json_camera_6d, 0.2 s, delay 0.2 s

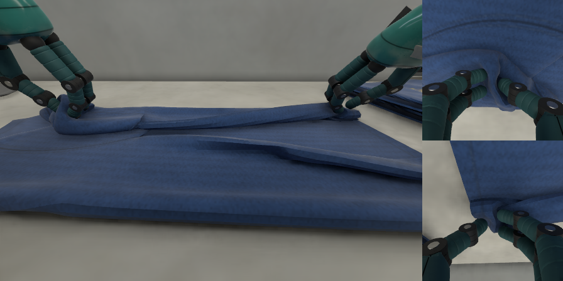R 261 -74 292, 1 46 89, -100 1 1, 11, tips 0 -15 145, 12 14 146, -12 14 146. L -230 -56 240, 1 71 70, -100 0 1, 13, tips 0 16 145, 12 -15 146, -12 -14 146. Base. Head 0 32. Camera 930, 0 -85 -53
{"right": {"position": [0.261, -0.074, 0.292], "rotation": [0.002, 0.888, -0.460, -1.000, 0.006, 0.008], "gripper": 0.011, "thumb": [0.000, -0.015, 0.145], "index": [0.012, 0.014, 0.146], "middle": [-0.012, 0.014, 0.146]}, "left": {"position": [-0.230, -0.056, 0.240], "rotation": [-0.008, 0.703, -0.711, -1.000, 0.002, 0.013], "gripper": 0.013, "thumb": [0.000, 0.016, 0.145], "index": [0.012, -0.015, 0.146], "middle": [-0.012, -0.014, 0.146]}, "base": [0.000, 0.000, 0.000], "head": [-0.001, 0.560]}

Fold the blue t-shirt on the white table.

{"right": {"position": [0.260, -0.072, 0.286], "rotation": [0.001, 0.877, -0.480, -1.000, 0.005, 0.007], "gripper": 0.027, "thumb": [0.000, -0.023, 0.146], "index": [0.012, 0.022, 0.147], "middle": [-0.012, 0.022, 0.147]}, "left": {"position": [-0.229, -0.055, 0.236], "rotation": [-0.008, 0.689, -0.725, -1.000, 0.002, 0.014], "gripper": 0.026, "thumb": [0.000, 0.023, 0.146], "index": [0.012, -0.022, 0.147], "middle": [-0.012, -0.022, 0.147]}, "base": [0.000, 0.000, 0.000], "head": [-0.001, 0.560]}
